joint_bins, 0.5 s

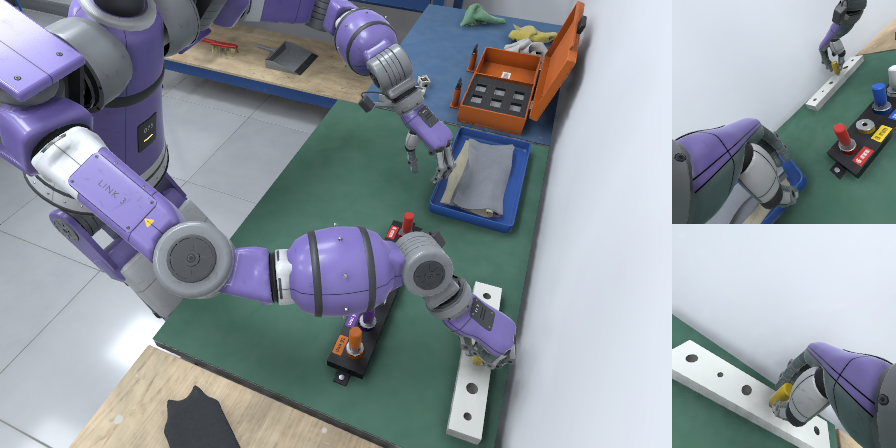R joints 87 15 -61 52 31 -55 39, 717 -103 58, 7 0 -100, 100 1 7, 12, tips 15 34 123, 23 62 125, 7 60 125, -10 43 56. L joints 74 64 -60 113 47 -54 38, 527 235 102, 7 -2 -100, -96 26 -7, 35, tips 15 -22 124, 24 -72 125, 6 -72 125, -10 -40 66. Torso joints 437. Base. Camera 648 -516 731, -27 63 -73, 92 40 0

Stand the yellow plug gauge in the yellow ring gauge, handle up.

133 131 121 132 134 126 132 0 128 128 128 128 128 128 128 128 128 128 128 128 128 128 128 128 128 128 128 93 128 128 128 128 128 128 128 128 128 128 128 128 128 128 128 128
